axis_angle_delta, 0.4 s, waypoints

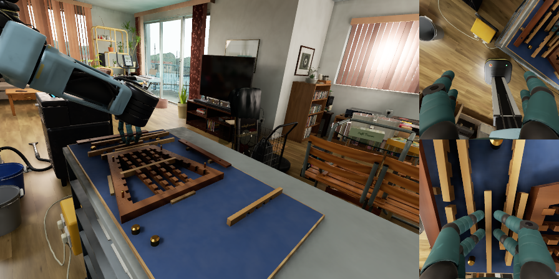R 523 -175 46, 0 0 -100, -49 -87 1, 15, tips 19 -16 131, 19 16 131, -19 15 131, -19 -15 131. L 385 144 308, 0 0 -100, 0 -100 0, 112, tips 19 66 131, 19 -66 131, -19 -66 131, -19 66 131. Base. Camera -172 -666 372, 91 21 -35, 25 -97 8

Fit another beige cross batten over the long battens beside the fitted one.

right position: 0.0 0.0 -1.5; rotation: 0.15 -0.97 -0.17 0.1; thumb: 0.0 0.0 0.0; index: 0.0 0.0 0.0; middle: 0.0 0.0 0.0; ring: 0.0 0.1 0.0
left position: 0.0 0.0 0.0
base: 0.0 0.0 0.0
